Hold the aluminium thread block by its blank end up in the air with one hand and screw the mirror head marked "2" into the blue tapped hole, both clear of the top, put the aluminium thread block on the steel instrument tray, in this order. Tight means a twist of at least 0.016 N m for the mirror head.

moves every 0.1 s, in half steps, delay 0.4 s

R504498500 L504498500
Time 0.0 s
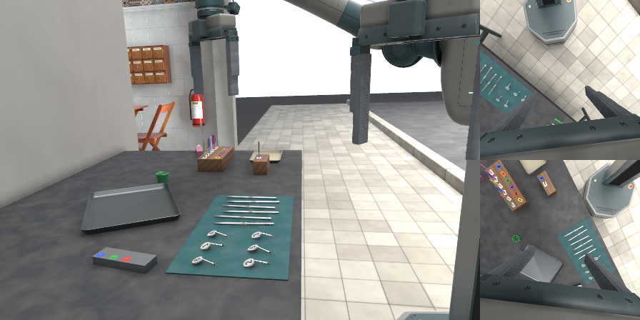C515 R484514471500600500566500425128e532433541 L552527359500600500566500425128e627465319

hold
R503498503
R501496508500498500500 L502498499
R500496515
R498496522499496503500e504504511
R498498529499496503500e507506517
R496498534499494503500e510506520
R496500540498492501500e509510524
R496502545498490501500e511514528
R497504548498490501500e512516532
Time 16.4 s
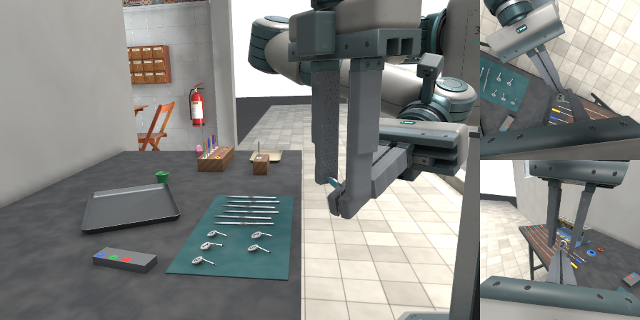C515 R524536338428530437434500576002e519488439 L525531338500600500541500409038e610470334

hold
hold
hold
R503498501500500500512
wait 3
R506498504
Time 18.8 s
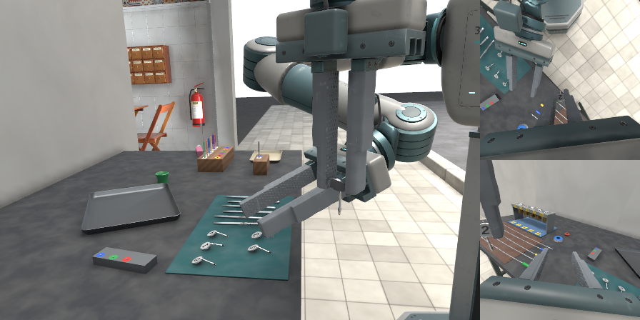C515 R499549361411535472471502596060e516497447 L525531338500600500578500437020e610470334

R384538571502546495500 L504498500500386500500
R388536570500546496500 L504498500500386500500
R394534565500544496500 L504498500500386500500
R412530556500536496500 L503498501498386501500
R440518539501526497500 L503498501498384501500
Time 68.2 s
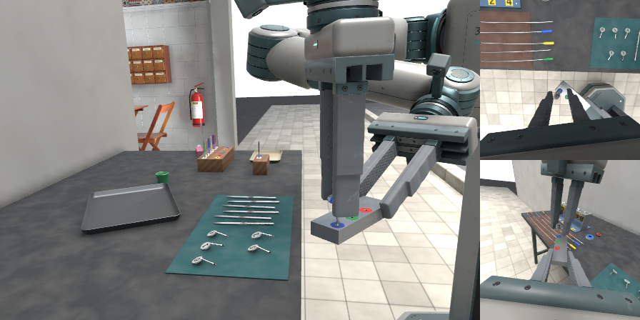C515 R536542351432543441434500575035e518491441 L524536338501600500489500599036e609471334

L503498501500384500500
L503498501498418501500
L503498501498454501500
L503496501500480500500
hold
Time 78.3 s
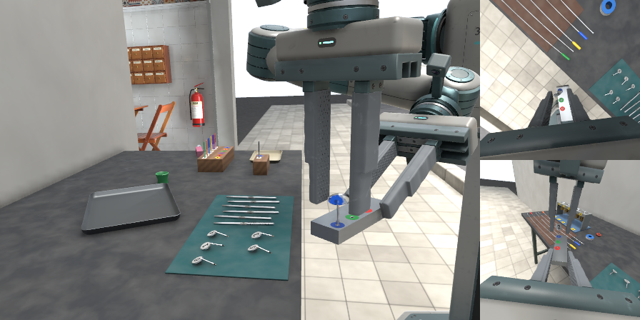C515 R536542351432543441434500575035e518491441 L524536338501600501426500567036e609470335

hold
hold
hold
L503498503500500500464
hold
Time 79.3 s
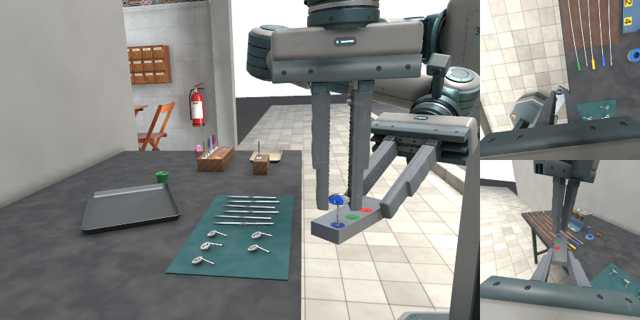C515 R536542351432543440434500575035e518491441 L524536338501600500401500516020e609469335

L503498501500626500500
L503498501502640499500
L503498501503644501500
L503498503503646501500
L505498502503646501500
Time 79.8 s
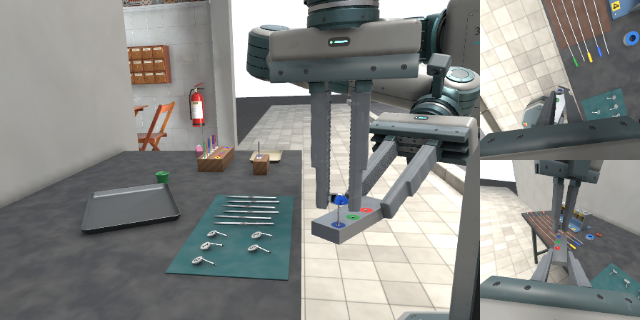C515 R537542351432543440434500575035e518491441 L524536338501600500411501545020e609469335

L505498502502648499500
L504498500502648499500
L503496501502646499500
L503496501502646499500
L503498501502646499500
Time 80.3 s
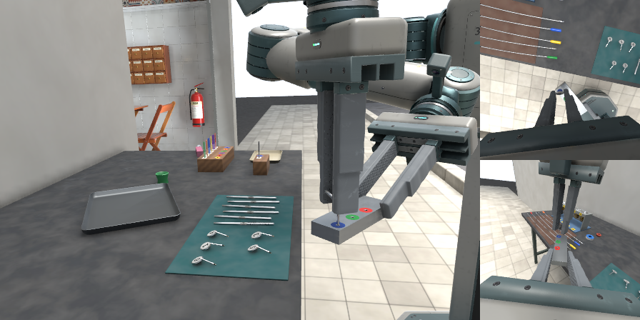C515 R536542351432543440434500575035e518491441 L524536338501600500482500598020e609471334

L504498500502646499500
L504498500502644499500
L504498500502626499500
L504498500502602499500
L503498501502564499500
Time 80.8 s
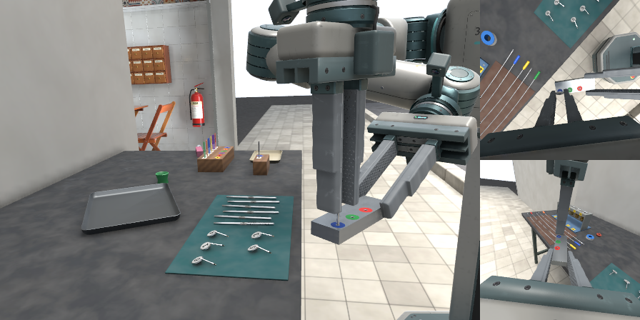C515 R536542351432543440434500575035e518491441 L524536338501600500582499557020e609472334

L503496501500532500516
hold
hold
hold
L503498503500492500500
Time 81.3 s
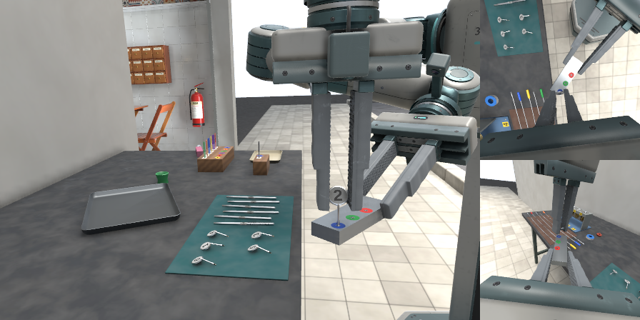C515 R536542351432543440434501575035e518491442 L524536338501600500599499485023e609473334

L503498503500454500500
L503498501500410500500
L503498501500374500500
L503498501499358498500
L503498501497354499500
L503498501497354499500e497494508
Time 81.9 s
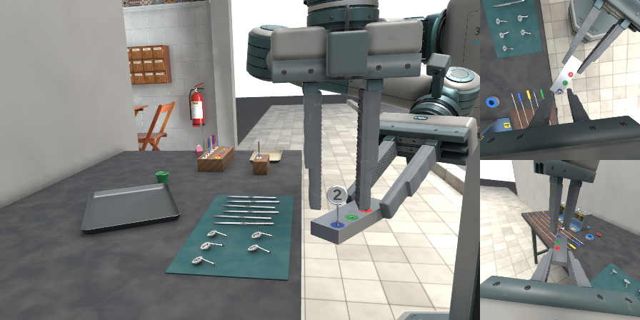C515 R536542351432543441434500575035e518491441 L524536338501600500599499489036e609473334

L504498500498354501500
L505498502498354501500
L504498500498354501500
L503498501498354501500
L501498502498352501500
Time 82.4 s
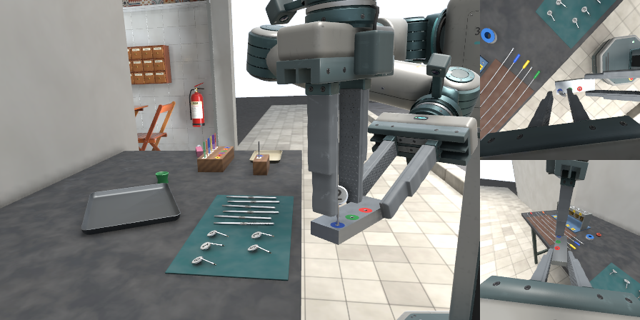C515 R536542351432543441434500575035e518491441 L524536338502600500566499575036e608472335

L503498503498352501500
L503498503498352501500
L503496501498358501500
L503496501498374501500e495494508
L503498501500400500500
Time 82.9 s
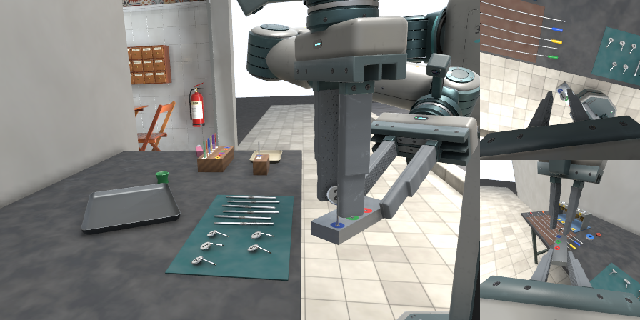C515 R536542351432543441434500575035e518491441 L524536337501600500479500598036e609471334

L503498501500436500500
hold
hold
hold
hold
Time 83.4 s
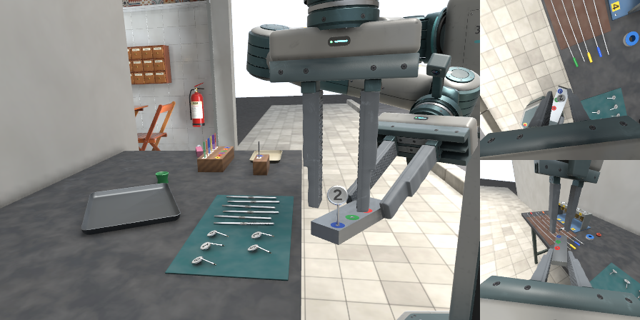C515 R536542351432543441434500575035e518491441 L524536338501600500405501530036e609469334

L503498503500500500464
hold
hold
hold
L503498501500508500500
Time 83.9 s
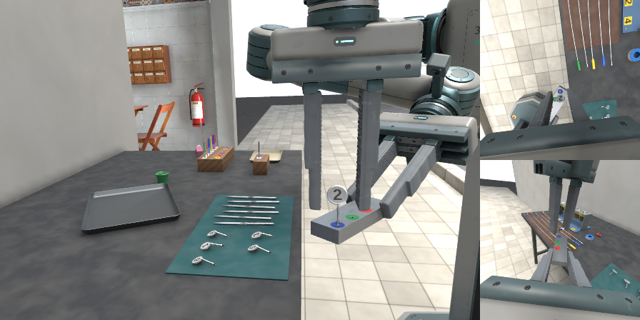C515 R536542351432543441434500575035e518491441 L524536337501600500401501516036e609469335

L503498501500546500500
L503498501501590502500
L503498501501626502500
L504498500503640501500
L503498501503646501500
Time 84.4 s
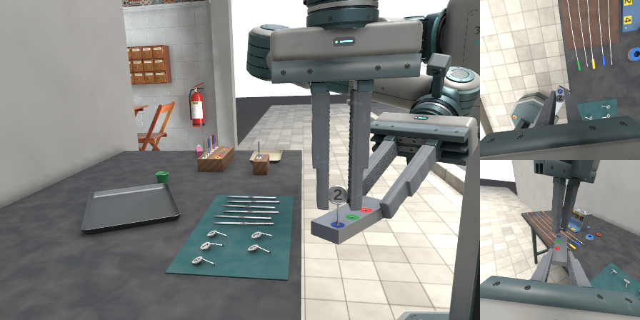C515 R536542351432543441434500575035e518491441 L524536338501600500401501517020e609469335

L503498501502646499500
L503498503503646501500
L503498503503646501500
L505498502503646501500
L504498500502648499500
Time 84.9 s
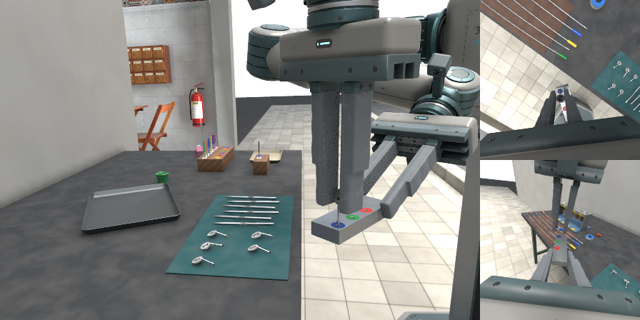C515 R536542351432543441434500575035e518491441 L524536338501600500452500588020e609470334

L504498500502646499500
L503498501502646499500
L503498503502646499500
L503498503502644499500
L504498500502626499500
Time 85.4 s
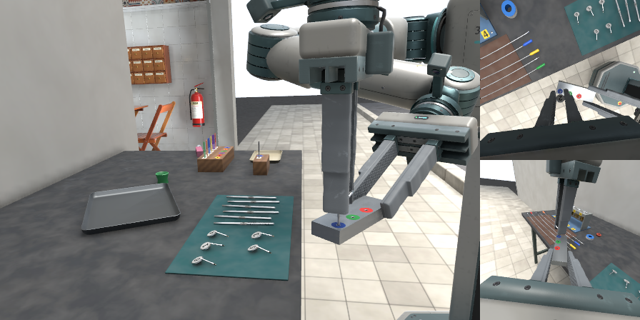C515 R537542351432543440434500575035e518491441 L524536338501600500552500585020e609472334

L504498500502602499500
L504496500502564499500
L503496501499532498516
hold
L503498503
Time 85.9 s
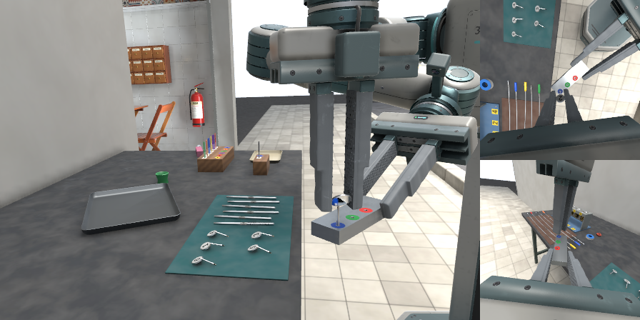C515 R536542351432543440434501575035e518491441 L524536338500600500600500504020e609473334

hold
L503498501500492500500
L503498501500454500500
L503498501500410500500
L503498503498374501500
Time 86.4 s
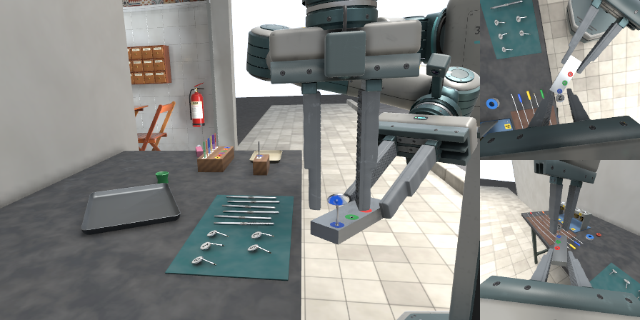C515 R536542351432543441434500575035e518491441 L524536338501600500599499483036e609473334

L503498501498360501500
L503498501498354501500
L504498500498354501500e498492505
L504498500498352501500
L503496501498354501500
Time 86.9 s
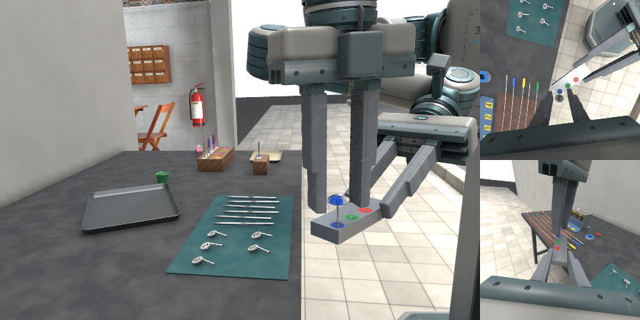C515 R536542351432543441434500575035e518491441 L524536338501600500595499532036e609473335

L503496501498354501500
L503496503498354501500
L503498501498354501500
L503498501498352501500
L503498501500352500500
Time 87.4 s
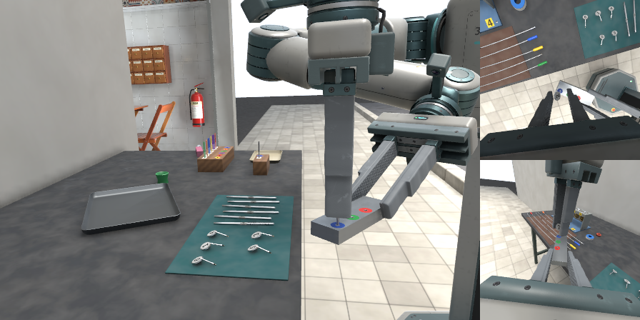C515 R536542351432543441434500575035e518491441 L524536337501600500520500598036e609471334

L503498503500356500500
L503498501500374500500
L503498501498400501500
L503498501498436501500
hold
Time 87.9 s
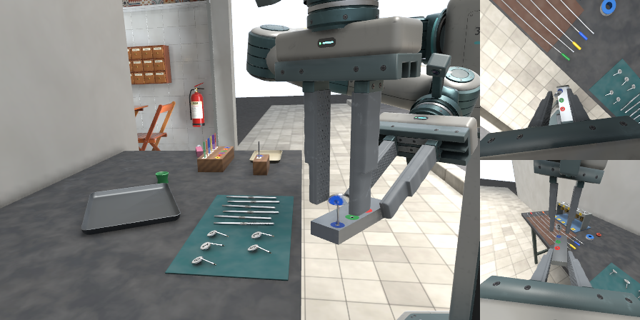C515 R536542351432543441434500575035e518491441 L524536338501600500426500567036e609470335

hold
hold
hold
L503498501500500500464
hold
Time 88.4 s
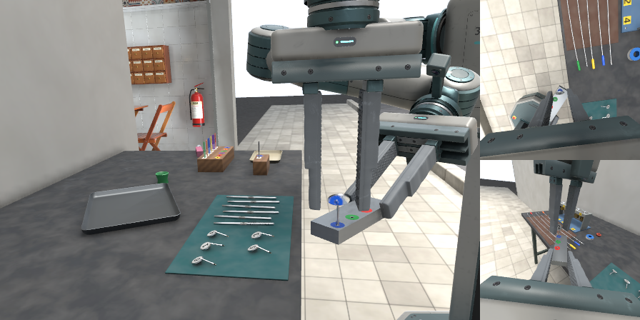C515 R536542351432543441434500575035e518491441 L524536338500600500402500517036e609469335

hold
hold
L504498500500508500500
L504498500500546500500
L503498503500592500500
L503498503502626499500
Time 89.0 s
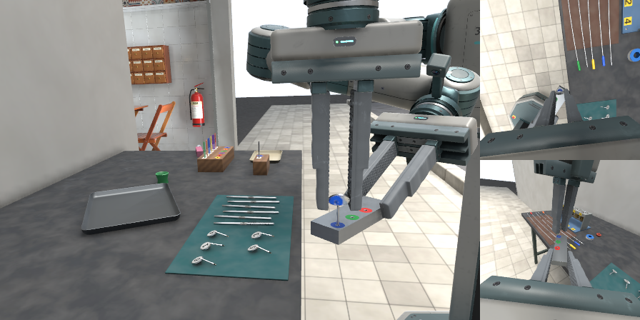C515 R536542351432543441434500575035e518491441 L524536338501600500401501516020e609469335

L503498503502640499500
L503498501503644501500
L503498501503646501500
L504498500503648501500
L504498500502648499500
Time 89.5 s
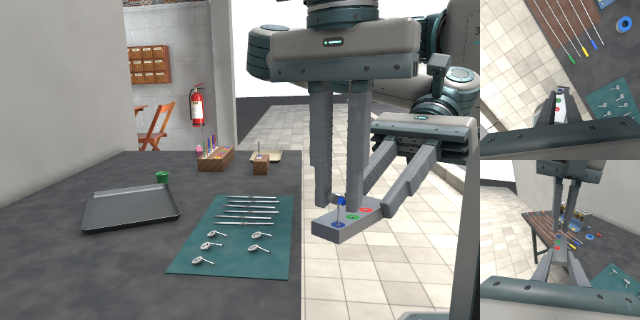C515 R536542351432543440434500575035e518491441 L524536338501600500415501553020e609469335

L504498500502646499500
L503498503502646499500
L503498503502646499500
L503498501502646499500
L504498500502646499500
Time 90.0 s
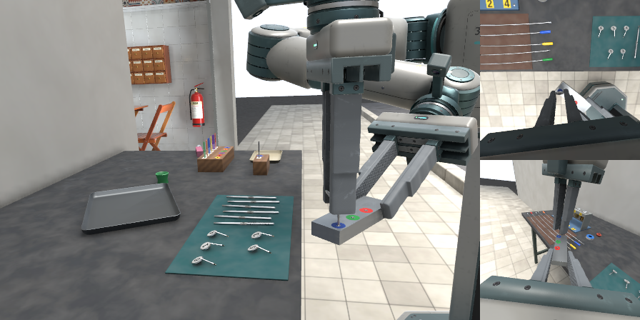C515 R537542351432543440434500575035e518491441 L524536338501600500513500599020e609471334

L504498500502644499500
L504498500502626499500
L504498500502602499500
L503498501502564499500
L503498501500532500516
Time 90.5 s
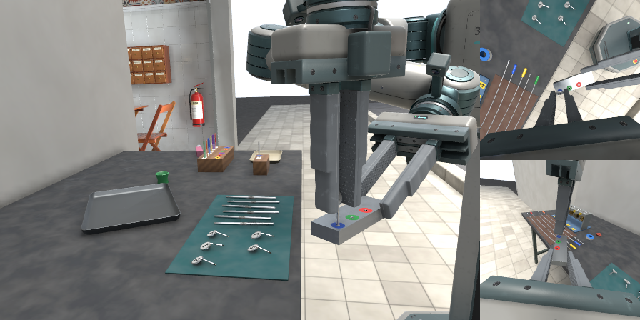C515 R536542351432543440434500575035e518491441 L524536338501600500592499539020e609473334

hold
hold
hold
L503496503500492500500
L503496503500454500500
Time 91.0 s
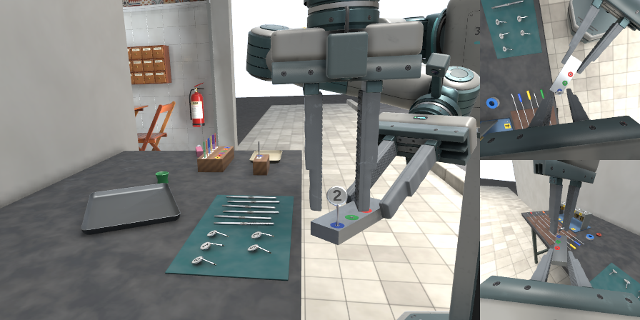C515 R536542351432543441434501575035e518491442 L524536337501600500599499484036e609474334

L503496503500410500500
L503498501499374498500
L503498501497360499500
L503498501497354499500
L503498501498354501500
L504498500498352501500e500490504
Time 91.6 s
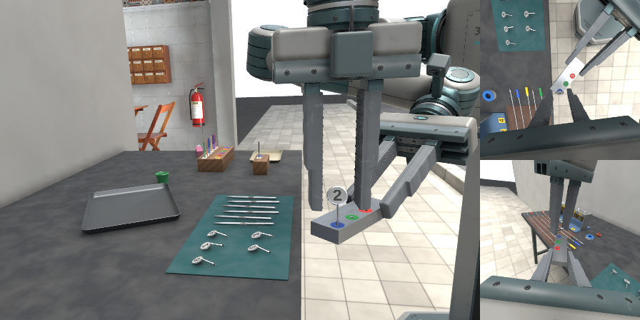C515 R536542351432543441434500575035e518491441 L524536338501600500600499503036e609473334

L504498500498354501500
L503498501498354501500
L503498501498354501500
L503498501498354501500
L503498501498352501500
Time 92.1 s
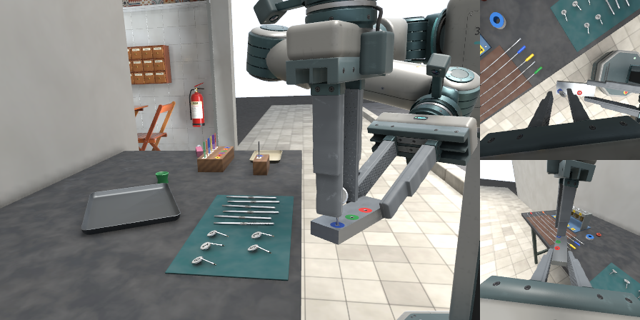C515 R536542351432543440434501575035e518491441 L524536338501600500550499587036e609472335

L503498503498352501500
L503498503498356501500
L503498501498374501500
L503496501500400500500
L503496501500436500500
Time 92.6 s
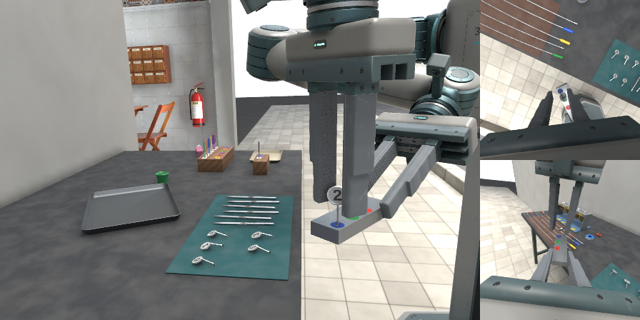C515 R536542351432543440434500575035e518491441 L524536338501600500450500587036e609470335

hold
hold
hold
hold
L504498500500500500464
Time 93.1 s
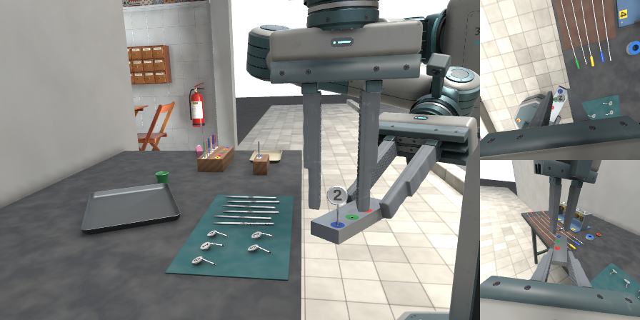C515 R536542351432543441434500575035e518491441 L524536338501600500402501521036e609469335

hold
hold
L503498501
L503498501500508500500
L503498501500546500500
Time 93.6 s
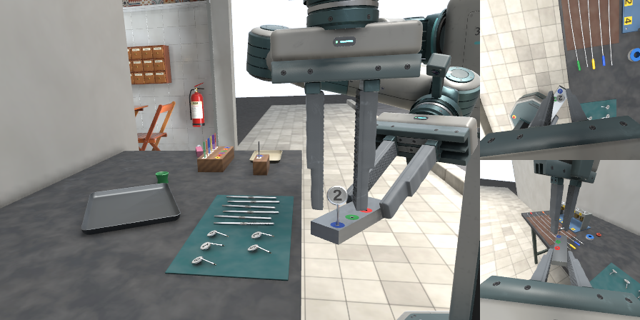C515 R536542351432543440434500575035e518491441 L524536338501600500401501516021e609469335

L503498501501592502500
L503498501501626502500
L503498501503640501500
L503498501503644501500
L503498501503646501500
L503498503503646501500
